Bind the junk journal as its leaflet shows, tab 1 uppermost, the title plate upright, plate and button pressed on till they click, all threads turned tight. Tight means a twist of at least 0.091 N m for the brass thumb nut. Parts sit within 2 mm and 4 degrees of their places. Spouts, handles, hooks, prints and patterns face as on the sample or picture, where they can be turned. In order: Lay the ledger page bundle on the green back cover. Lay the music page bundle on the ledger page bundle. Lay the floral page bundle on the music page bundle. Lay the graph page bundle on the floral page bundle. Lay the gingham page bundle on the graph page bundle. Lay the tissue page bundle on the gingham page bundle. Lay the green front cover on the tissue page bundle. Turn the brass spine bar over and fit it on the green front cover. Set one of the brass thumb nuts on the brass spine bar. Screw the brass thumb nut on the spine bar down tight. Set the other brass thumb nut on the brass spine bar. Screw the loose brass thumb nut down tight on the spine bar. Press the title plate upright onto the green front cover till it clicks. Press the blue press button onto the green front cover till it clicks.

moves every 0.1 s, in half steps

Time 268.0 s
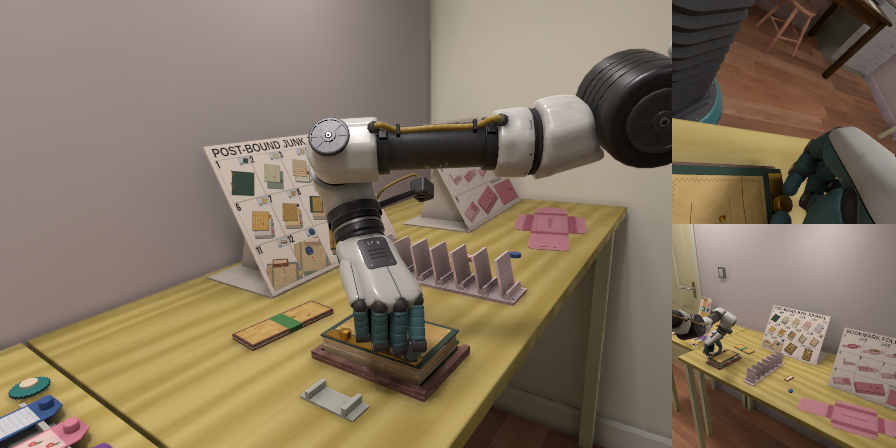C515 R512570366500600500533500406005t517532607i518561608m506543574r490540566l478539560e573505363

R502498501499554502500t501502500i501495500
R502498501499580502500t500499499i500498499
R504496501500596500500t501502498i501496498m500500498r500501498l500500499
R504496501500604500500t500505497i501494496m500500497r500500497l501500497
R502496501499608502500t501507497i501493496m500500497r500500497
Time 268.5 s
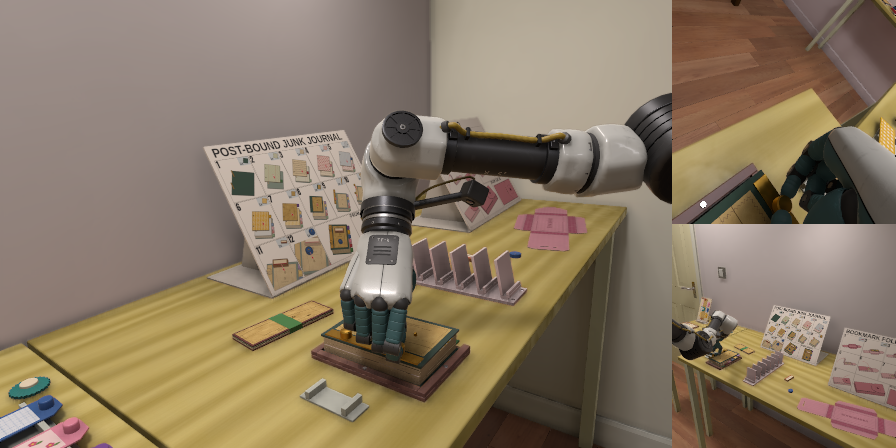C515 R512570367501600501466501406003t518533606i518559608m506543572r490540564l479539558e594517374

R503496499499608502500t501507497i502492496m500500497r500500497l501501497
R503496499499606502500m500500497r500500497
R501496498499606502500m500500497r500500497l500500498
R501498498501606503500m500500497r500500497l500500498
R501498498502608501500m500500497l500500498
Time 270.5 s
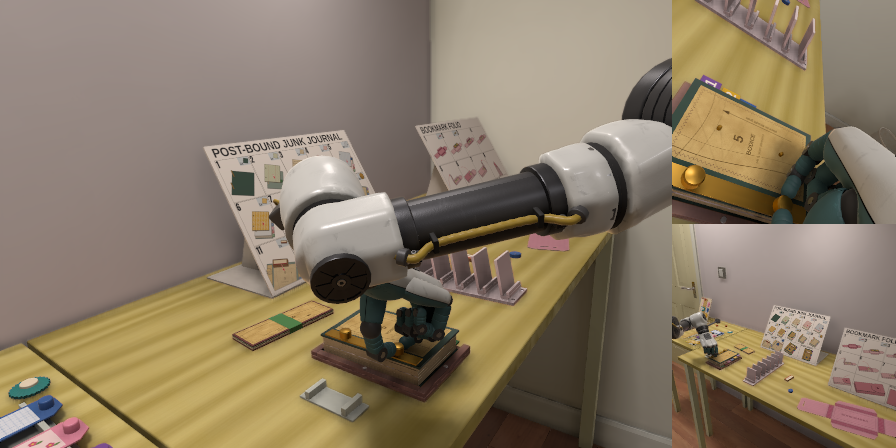C515 R513571366500600501582500557003t517534606i518558608m506545563r490542556l478541551e569505337

R501496503
hold
hold
Rt501503499i501496498
R501498503500498500500t499500500i500499500
R501498503500496500500t500498500i500502500
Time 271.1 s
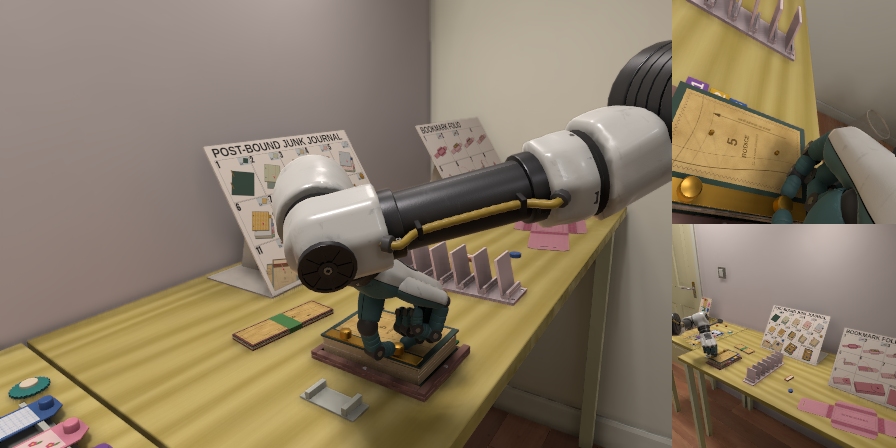C515 R513571367500600500585500552004t517533606i518559608m506545563r490542556l478541551e568504338

R502496501501494498500t500496500i499504500
R503494499501488498500t501493500i499508499m500499503r500499502l500499501
R503492497500480500500t501493501m500499506r500497503l501497503
R505494498500464500500t501498500r500499506l501498505
R503494499500448500500i500501500m500500506r500500504
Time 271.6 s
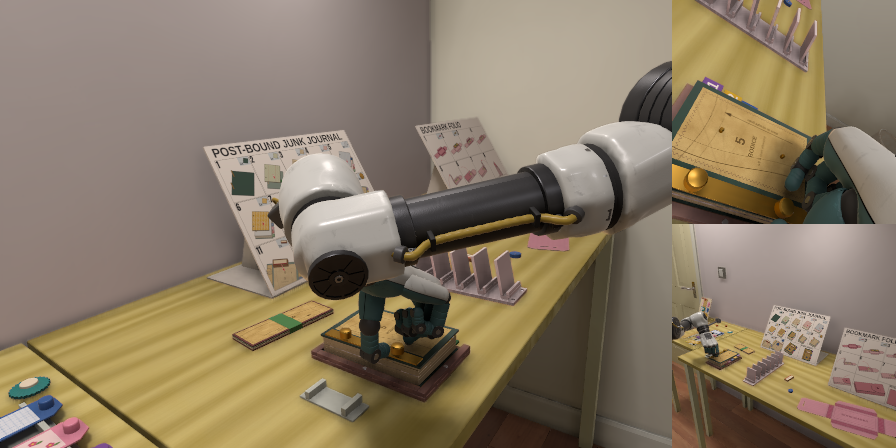C515 R513570367500600500576500565015t517526607i517567607m506544568r490540560l479539554e572508337

R503496499500424500500m500500505r500500503
R503498499500402500500m500499505r500500502l500500502
R503498499500392500500r500500502
R502496501502390501500r500500502l500500502
R502496501502390501500r500500502
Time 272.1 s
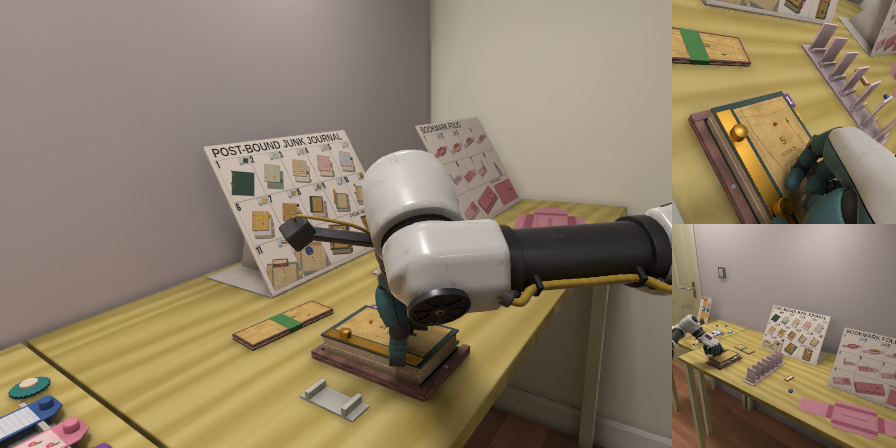C515 R513570367500600500506500600013t518527606i517567607m506543574r490540564l478539558e592525336

R502498501500390500500r500500502l500500502
R500496500500390500500
R498496499500390500500
R499496497499390502500
R498496499499390502500
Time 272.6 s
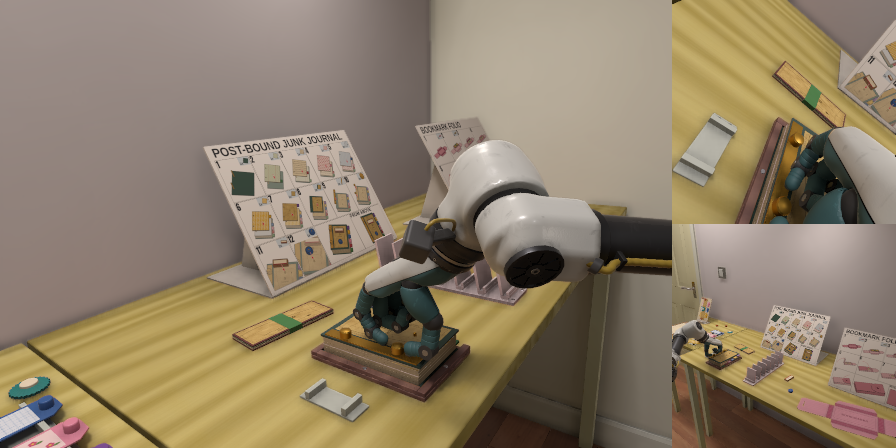C515 R513570368501600501421500561013t518527606i517567607m506543574r490540566l478539560e612532347

R501498498500392500500
R499498497498390499500
R499498497498388499500
R499496497498390499500
R499496497498392499500
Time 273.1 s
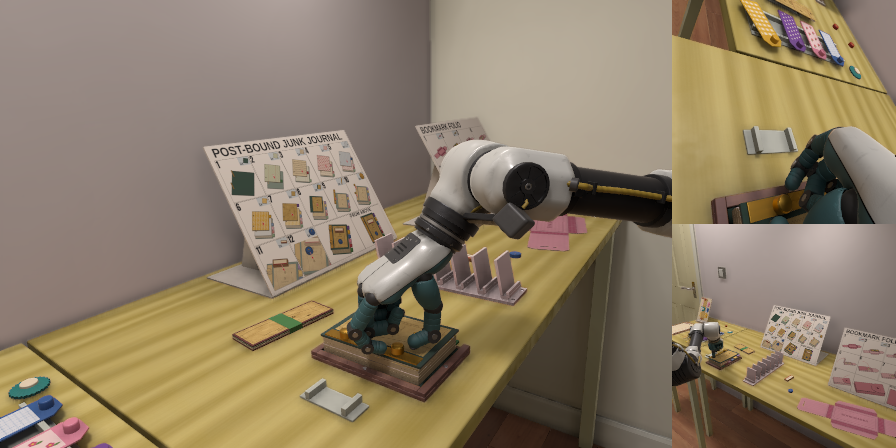C515 R513570367500600502404501471013t518527606i517567607m506543574r490540566l478539560e614528370

R499496496496394499500
R499496497496394499500
R499496497498396499500
R501496498499392497500
R501496496499392497500
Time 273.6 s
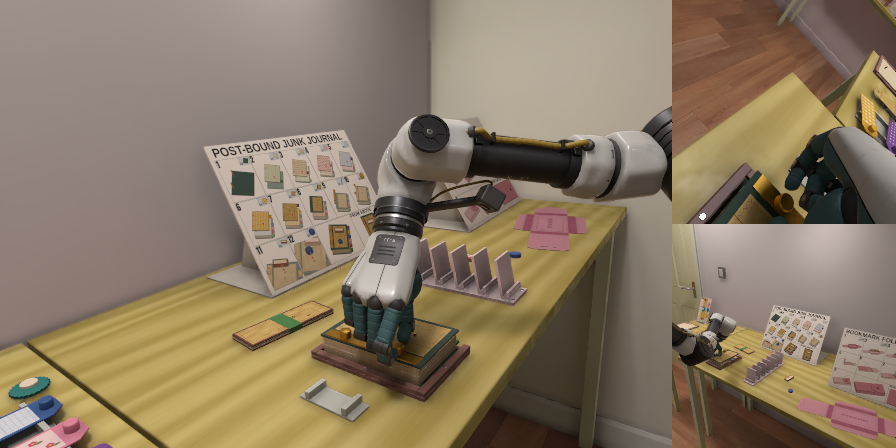C515 R512571367500600501465501406013t518527606i517567607m506543574r490540566l478539560e595518374

R502494494498398499500
R502496494498408499500
R504496495501422498500
R506492496501452498500
hold
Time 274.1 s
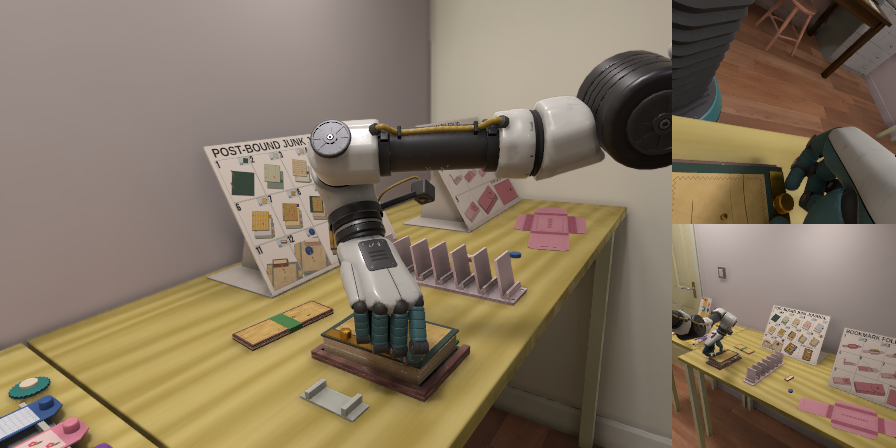C515 R512571366500600500535500406013t518527606i517567607m506543574r490540566l478539560e572504363

hold
hold
hold
hold
R501496496t500505500i500496500
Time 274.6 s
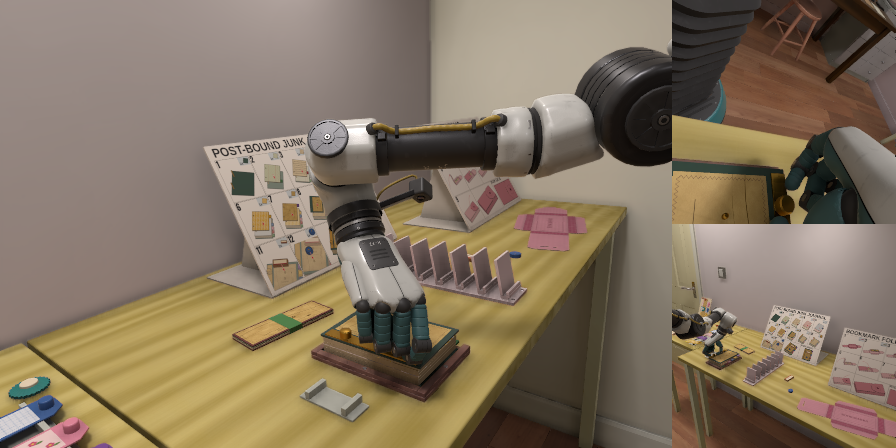C515 R512571367500600500536500407013t518527606i517567607m506543574r490540566l478539560e572504363

R499496496
R501496496500502500500i501495500
R503496499500506500500i501495500
R503496499500516500500t500501500
R503496499500528500500t500496500i500495500
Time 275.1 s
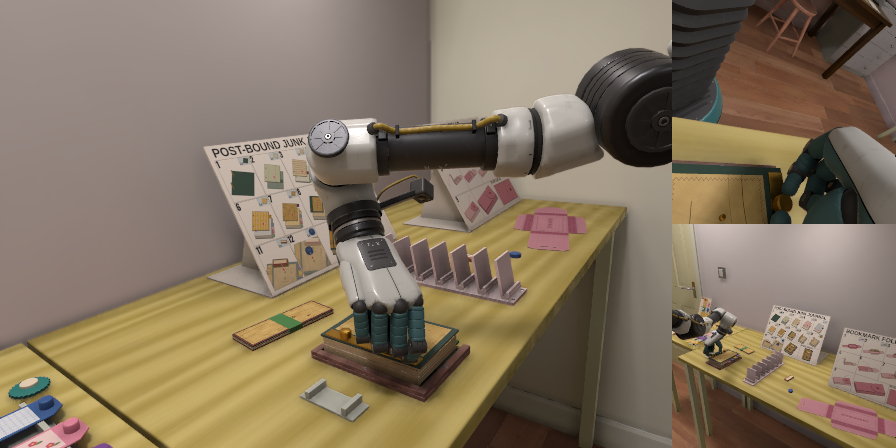C515 R512571366500600500532500405005t518532606i518560608m506543574r490540566l478539560e573505363

R502498501500554500500t500499500i500499500
R502496501502580501500t500503498i500497498m500500499r500500499l501500499
R504496501499596502500t501507498i501495497m500500497r500500497l501500497
R504496501499602502500t501507497i501494496
R502496501499608502500t501506498i502493497m500500497r500500497l501500497
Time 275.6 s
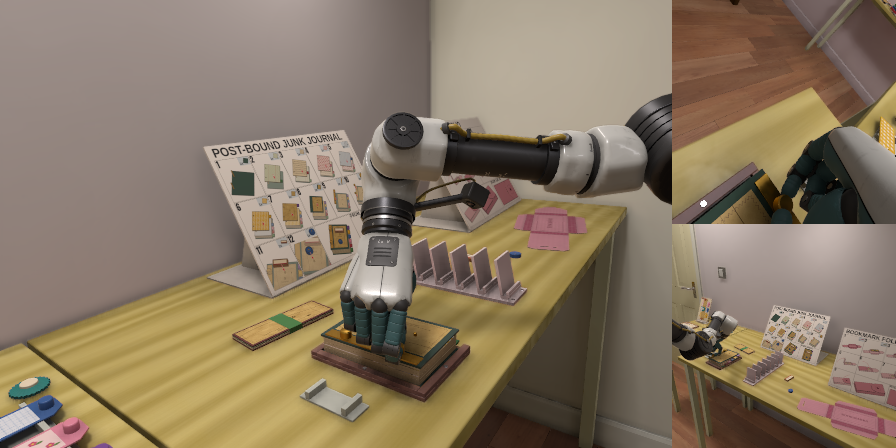C515 R512571367500600501474501403003t518533605i518559607m506543572r490540564l479539558e595518374

R503496499499606502500t500506498i501493497m500500497r500500497l501501497
R503496499499604502500m500500497
R503496499499606502500t501507497i501492497m500500497r500500497l500500498
R501496498499606502500m500500497l500500498
R501498498502608501500m500500497r500501497l500500498
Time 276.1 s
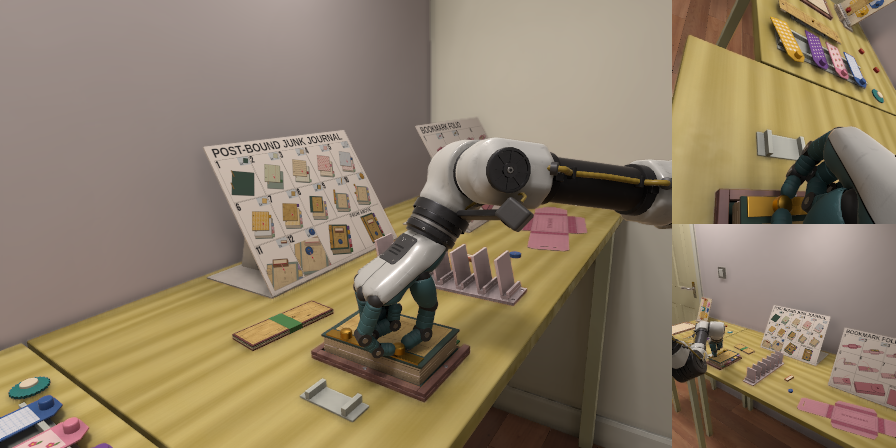C515 R512571367501600500407501462002t518534606i519558608m506543567r490540560l479540554e614527370

R503498499502608501500
R503498499502612501500i501493496m500501498l500501499
R503498499502614501500m500501498r499501499l500501499
R501498498503616499500
R501498498503616499500
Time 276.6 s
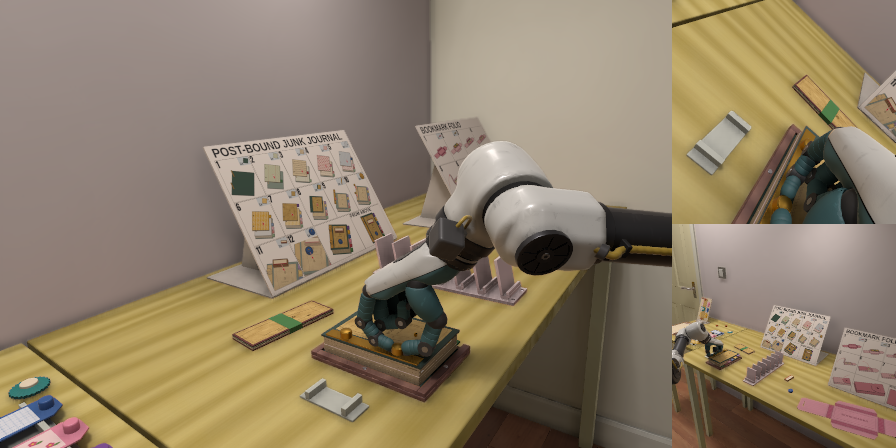C515 R513571368500600499422500562002t518534606i518558608m506544564r490542557l479541552e612533347

R501498498503616499500m500501499r500501499l500501499
R501498498503616499500
R501498498501616498500
R501498498501616498500
R501498498501614498500
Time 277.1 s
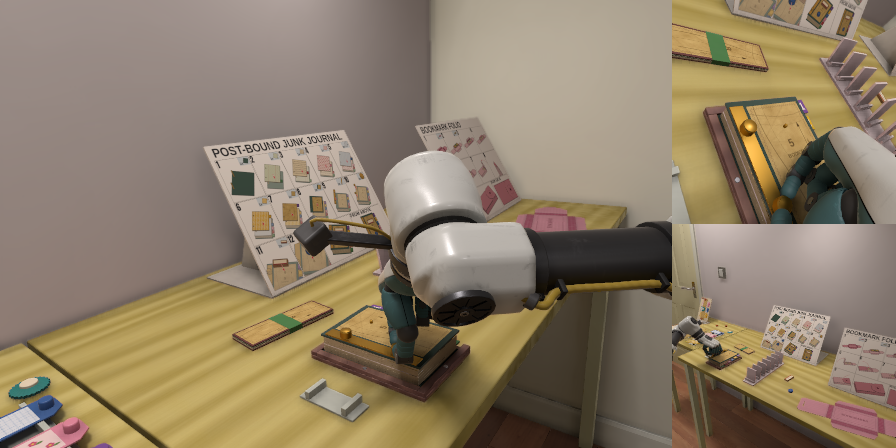C515 R513571367499600499510501599003t517533606i518558608m506545563r490542556l478542551e591524336

R501498498501614498500
R500496500501610498500
R500496500501602498500
R502496501501574498500
R502494501501538498500
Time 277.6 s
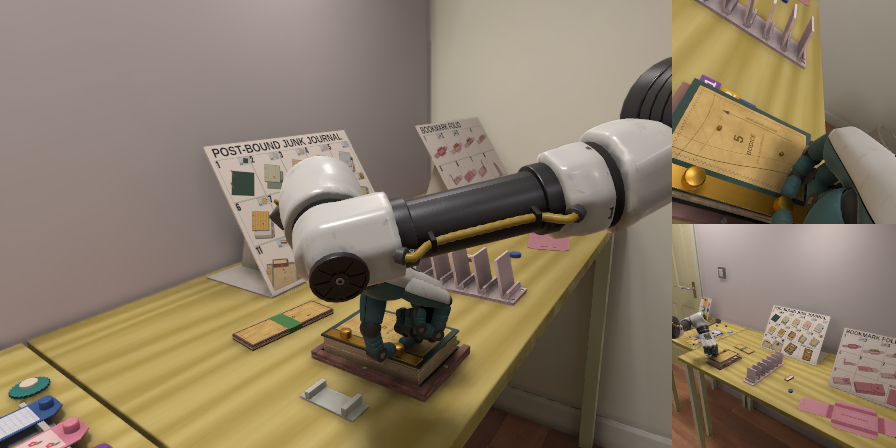C515 R513571367500600501583500556003t517534606i518558608m506545563r490542556l478542551e569505338

hold
hold
R502496501t501506497
R502496501498498499500t501503499i501497499
R502496501498496499500t500499500i500501500
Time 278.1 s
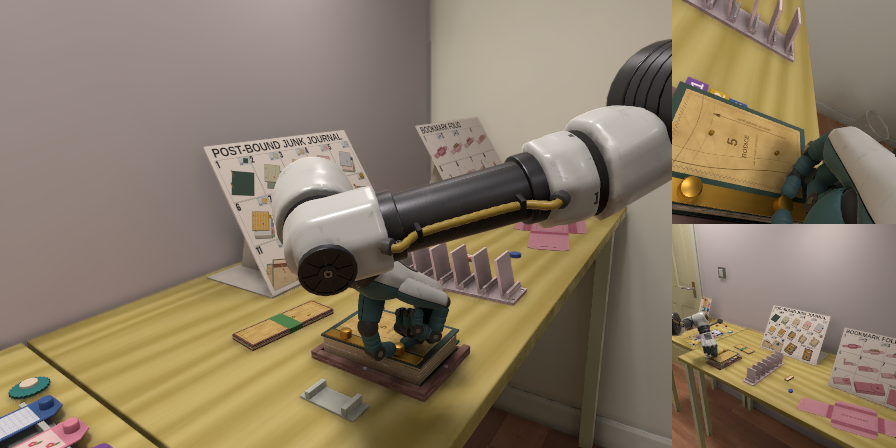C515 R513571367500600501585499552003t517534606i518558608m506545563r490542556l478542551e567503338

R502496501500494500500t500497501i500503500
R502494501500488500500t500495501i499505500
R503492499500480500500t500493500i499508499m500499504r500498502l500499501
R503492499500464500500t500496500i499506500m500499506r500498506l501498505
R503494497500448500500i499503500m500500506l500499504
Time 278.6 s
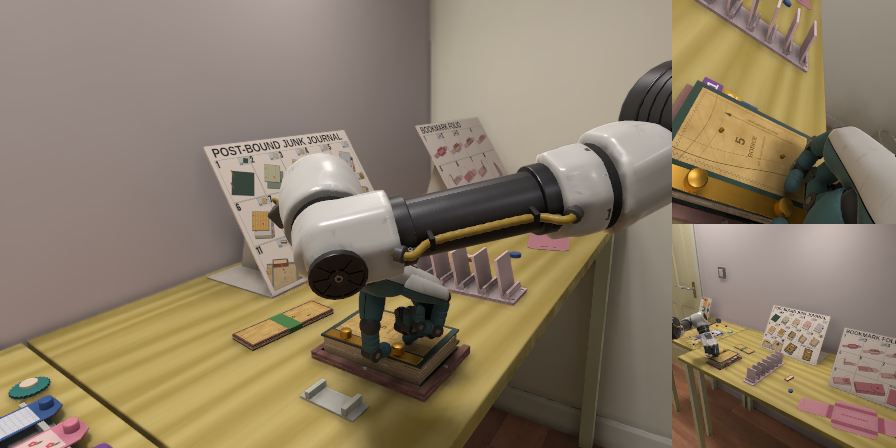C515 R513570367500600500576500565014t517526607i518566607m506544566r490541559l478540553e571508337

R503496499500424500500m500500506l500499503
R503498499500402500500t500501500m500499505r500500502l501498503
R503498499500392500500m500499504r500500502
R502496501500390500500r500500502l501499502
R502496501502390501500r500500502l500500501
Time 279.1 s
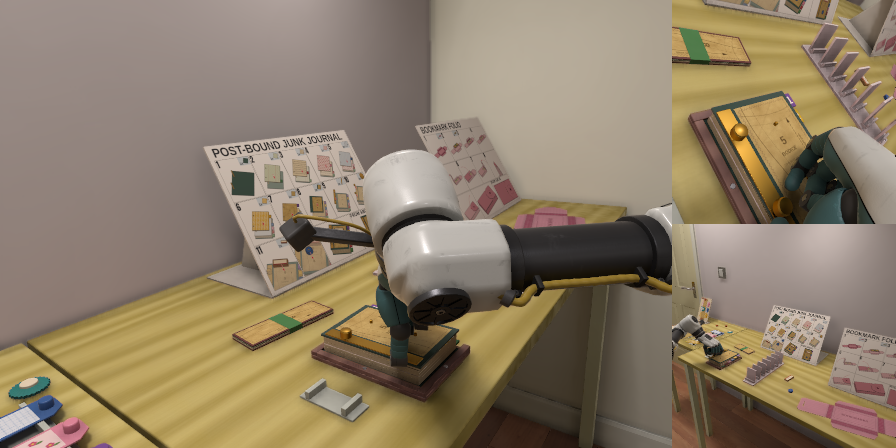C515 R513570367501600500505500600013t517527607i517567608m506543574r490540564l479538558e592525336

R500498500502390501500r500500502l500501501
R500498500500390500500r500500502
R500496500499392502500l500501501
R500496500499390502500
R499496497499388502500
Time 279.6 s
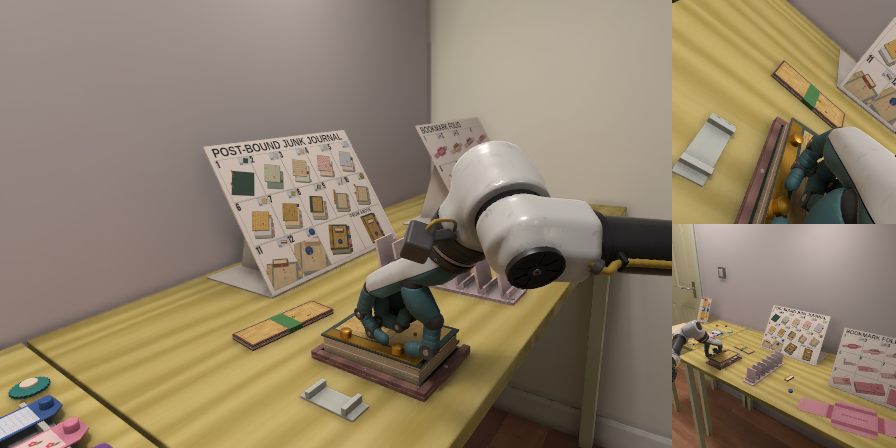C515 R513570368500600500428500569013t517527607i517567608m506543574r490540566l479539559e612532347

R499496497498390499500
R499498497498390499500
R499498497498390499500
R499498497498390499500
R499496497498392499500
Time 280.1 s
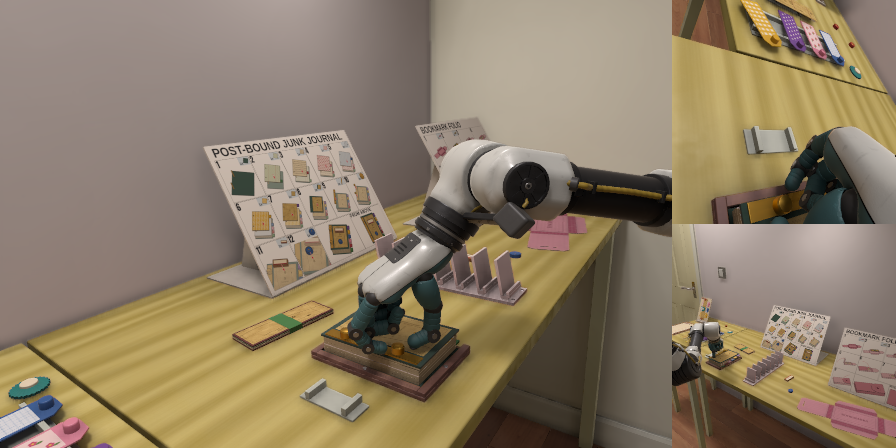C515 R513570368500600501402501480012t517527607i517567608m506543574r490540566l479539559e614528370

R499496497498394499500
R499496496496394499500
R499496496496396499500
R499496497498394499500
R501496496499392497500
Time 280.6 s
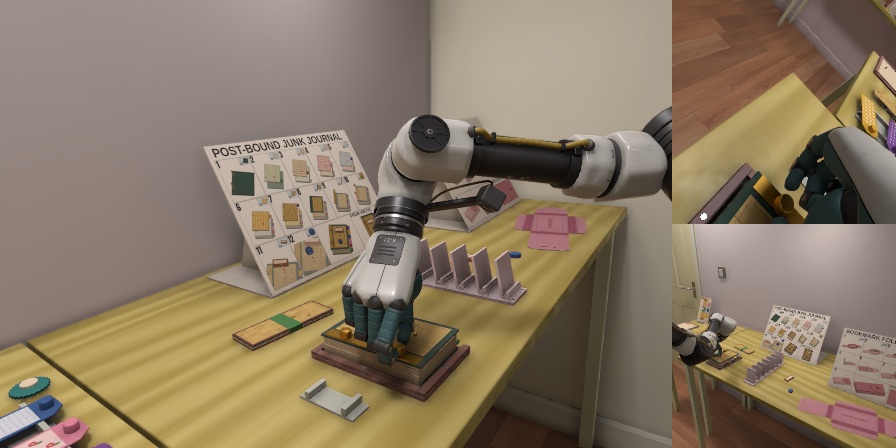C515 R512571367500600501457501410012t517527607i517567608m506543574r490540566l479539559e595518375

R501494496499398497500
R502494494499410497500
R504494495499422497500
R506494496501452498500
hold
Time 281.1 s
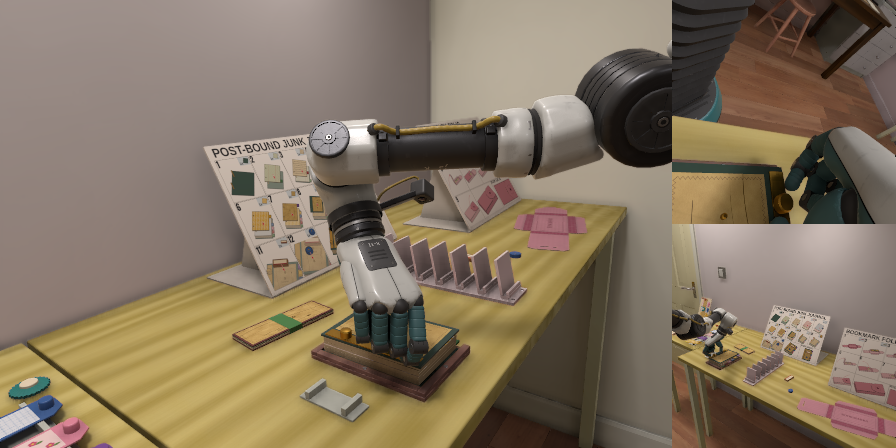C515 R512571367500600500535500406013t517527607i517567608m506543574r490540566l479539559e572504363

hold
R503494499500500500500
hold
hold
Rt500501500i500499500
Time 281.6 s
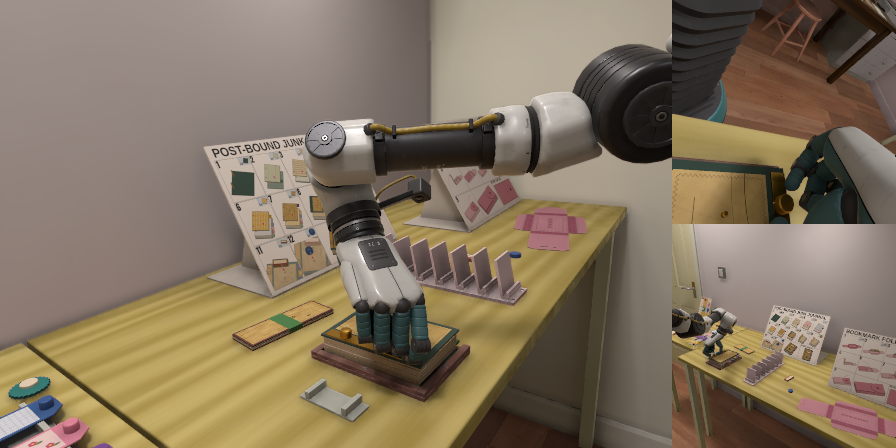C515 R512571367500600500537500407013t517527607i517567608m506543574r490540566l479539559e571503362

R503496497t501505500i501495500
R504496495500502500500
R504496495500504500500i501495500
R503496497500506500500i500495500
R503494499500514500500t500497499i500495500
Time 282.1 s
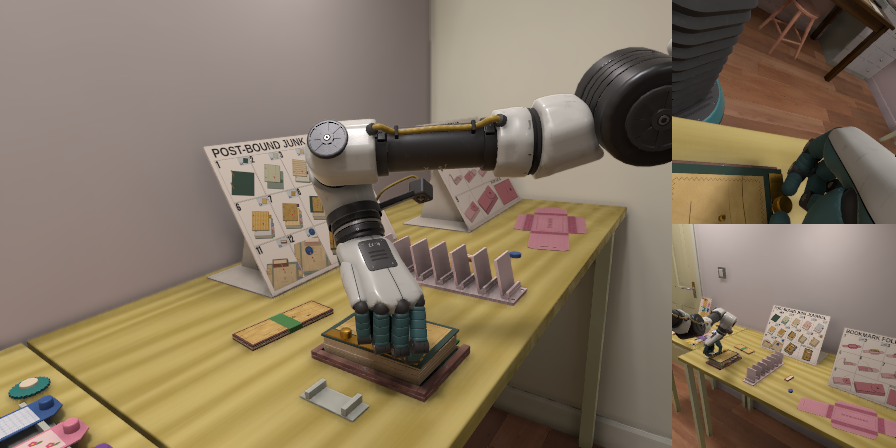C515 R512571366500600500535500406006t518532607i518561608m506543574r490540566l479539559e572504363

R503496499500528500500t500496499i501495500
R504498501502556501500t500500499i500499499
R503498503501580503500t500504499i500497498m500500499r500500499
R503496503499596502500t501508498i501495497m500500497r500500497l501500497
R502496501499604502500t501508497i502493496
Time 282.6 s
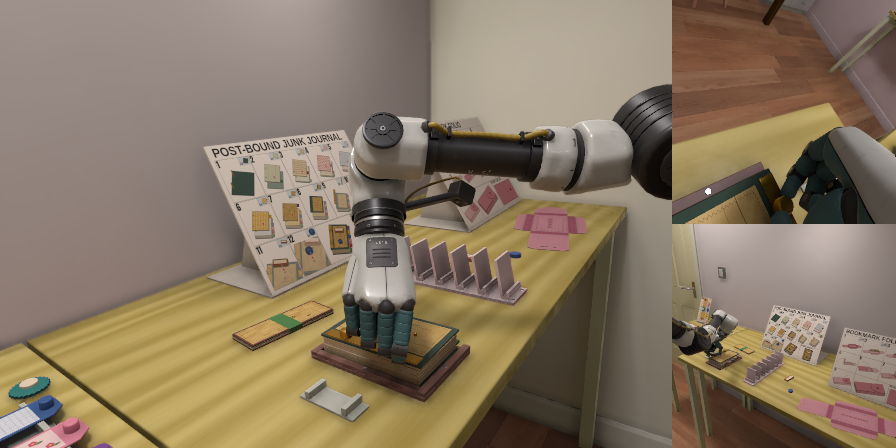C515 R512571367500600501492501400004t518532606i518558608m507543573r490540566l479539559e590515372

R502496501499606502500m500500497r500500497
R502496501499606502500t501507497i501492496m500500497r500500497l501500498
R503496499499606502500m500500497l500500498
R501496498499604502500m500500497r500500497l500500498
R501496498499606502500m500500497r500500497l500500498
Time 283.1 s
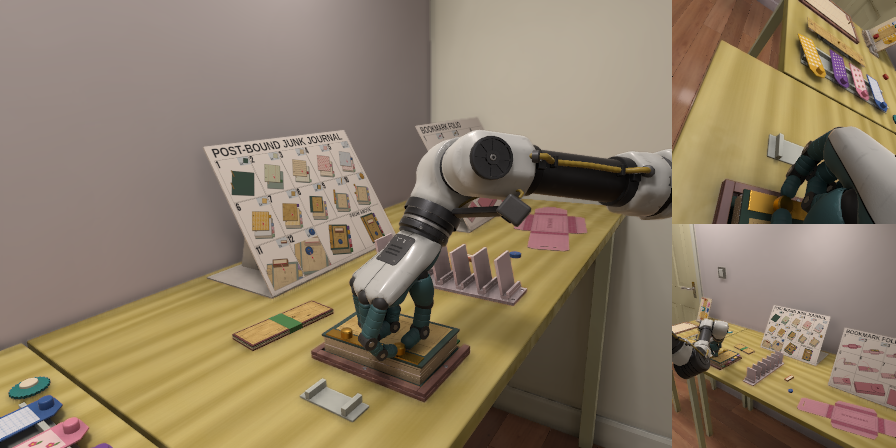C515 R513571367501600500411501454002t518533606i519558608m507543568r490540561l479539555e612525373

R500496500502608501500
R502496501502610501500m500500497r500501498l500501498
R503496499502610501500
R503496499502612501500
R501496498502616501500m500501499r500501499l500501499
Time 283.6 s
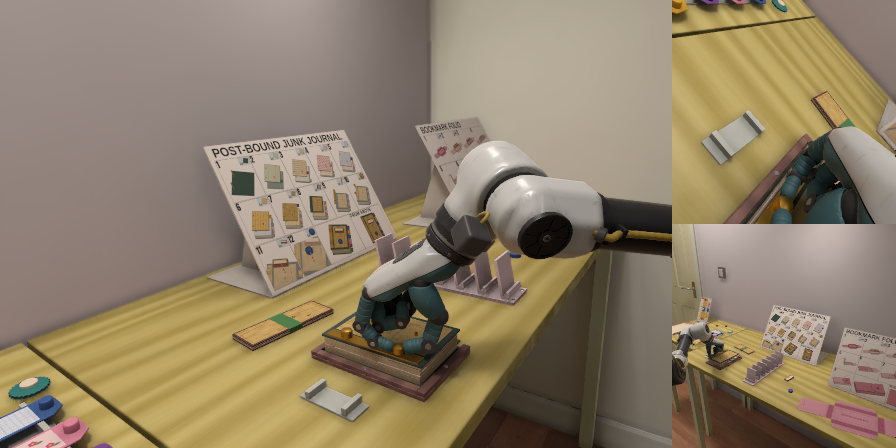C515 R513571368500600499411501546002t518534606i518558608m507543564r490541558l479540552e614533352

R501496498503616499500
R501496496503616499500
R501496496503616499500r499501499l500501499
R501496496503616499500
R501496496503616499500
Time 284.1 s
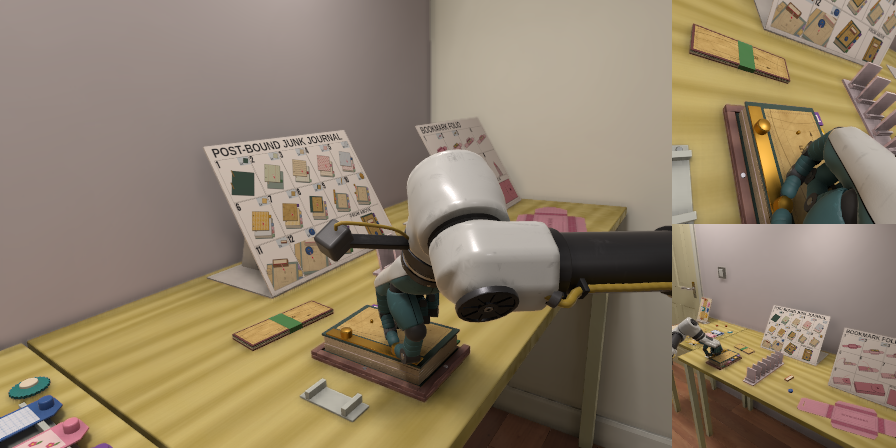C515 R513571367500600499481501598003t518534606i518558608m507544563r490542557l478542551e596527337

R501496498501616498500
R501496498501614498500
R501496498501608498500
R501496498501602498500
R503494499500574500500
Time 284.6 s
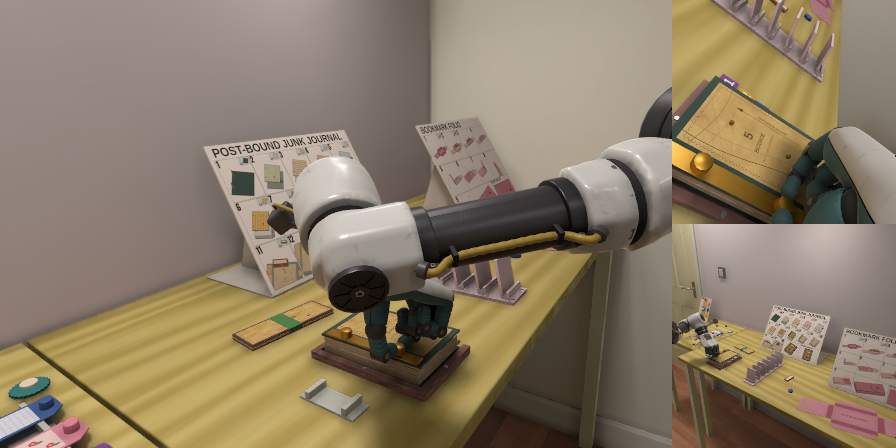C515 R513571367500600501576500565003t517534606i518558608m507544563r490542556l478542551e572508337

R502494501500536500500
hold
hold
hold
R501494498498498499500t501504498i501494497r500501500
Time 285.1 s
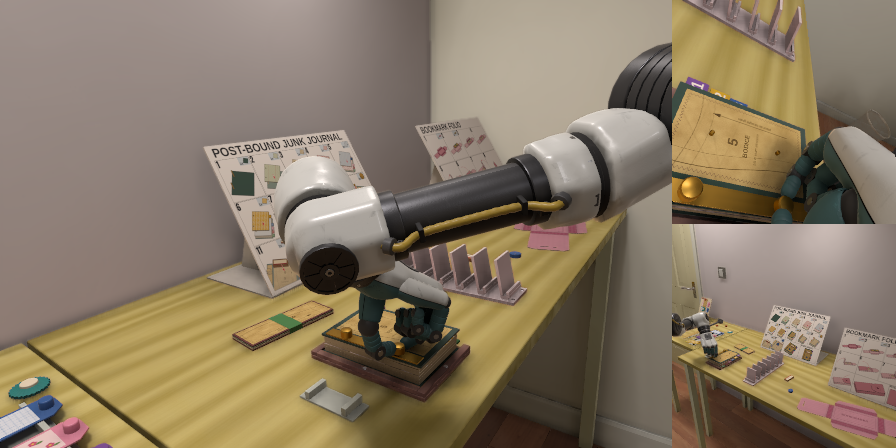C515 R513571367500600501585500552003t517534606i518558608m507544563r490542556l478542551e568504338

Rt500501500i500499500r500501500
R501494498500496500500t500498500i500501500r500499500
R503494499500494500500t500496501i500504500r500499500
R503494499500488500500t500494500i499508499m500500501r500499501l500500501
R503492499500480500500t500494500m500499505r500499504l500498504
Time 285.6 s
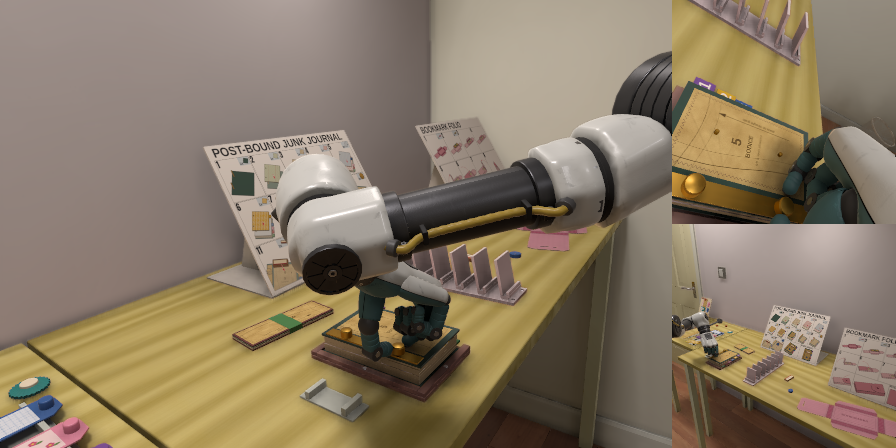C515 R513570367500600500582500557011t517528607i518565608m507544564r490541557l478542551e569505338

R503494499501464498500t500498500m500500506l500499503
R503496499501448498500i500501500m500500506r500499507l500499504
R503498499500424500500m500500506
R503498499499404502500r500500504l501498504
R504498499500392500500m500500503r500500502
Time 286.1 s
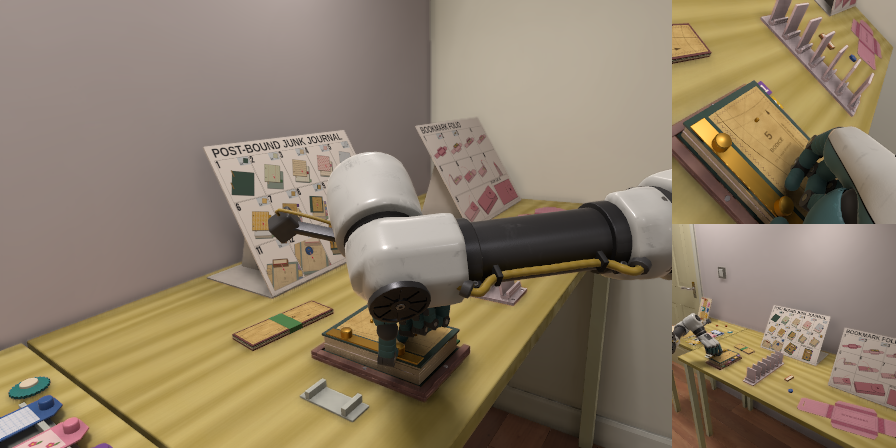C515 R513570367500600499534501594013t517527607i517567608m507544573r490540565l478539557e582518336

R502496501502390501500l501499503
R500496500502390501500r500500501
R500496500500388500500
R500496500500388500500
R500496500500390500500
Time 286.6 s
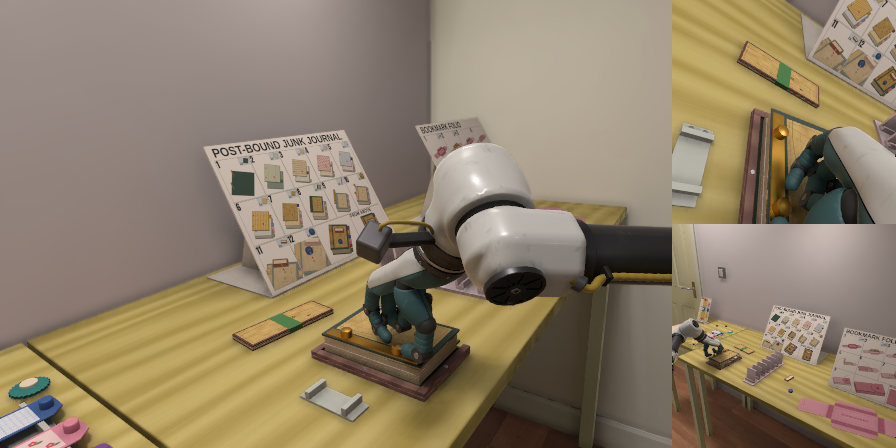C515 R513570368501600500442500582013t517527607i517567608m507544574r490540566l479539559e605531341

R501498498499390502500
R499496497499390502500
R499496497499390502500
R499496497498388499500
R499498497498388499500
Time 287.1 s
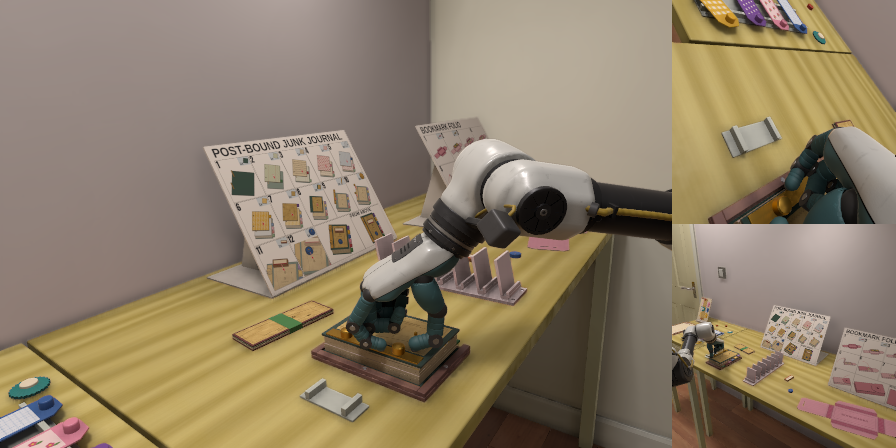C515 R513570368500600501400500499013t517527607i517567608m507544574r490540566l479539559e616531361

R499498497498390499500
R499498497498392499500
R499496497498394499500
R499496497496396499500
R499496496497396497500
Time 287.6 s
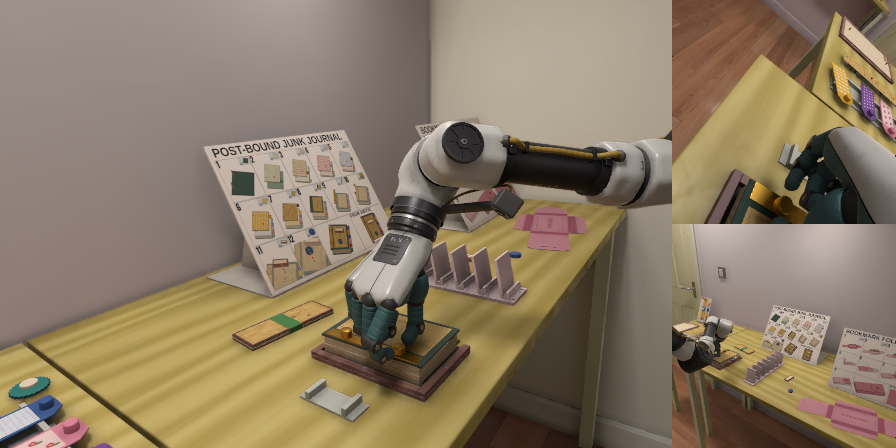C515 R512571367500600501441501419013t517527607i517567608m507544574r490540566l479539559e605522376

R499496496499394497500
R499496496498392499500
R501494496498398499500
R504494495499408497500
R506494496499422497500
